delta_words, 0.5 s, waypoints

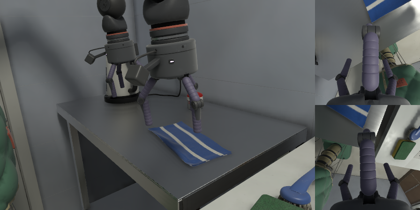R 33 154 411, 8 100 3, 99 -8 -9, 102. L -98 153 697, 9 100 4, 42 0 -91, 102. Camera 280, -2 28 96, 100 6 0

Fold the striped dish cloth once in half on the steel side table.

done
